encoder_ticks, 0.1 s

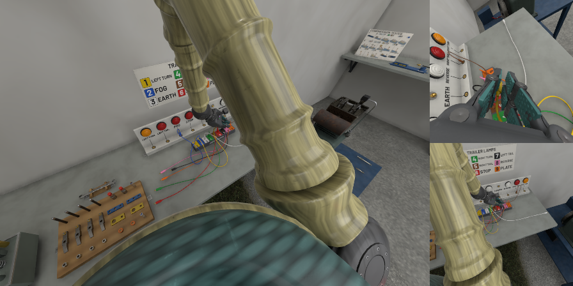R joints 137 -11 -6 120 -73 -31 17, 661 -367 184, 14 -66 -74, -78 38 -49, 11. Torso joints 700. Base. Head -26 49. Camera 120 -35 746, 59 -29 -76, -44 -90 0
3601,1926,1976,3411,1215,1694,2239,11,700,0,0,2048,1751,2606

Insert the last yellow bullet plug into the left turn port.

3626,1950,2034,3402,1263,1716,2257,0,701,0,0,2048,1753,2606
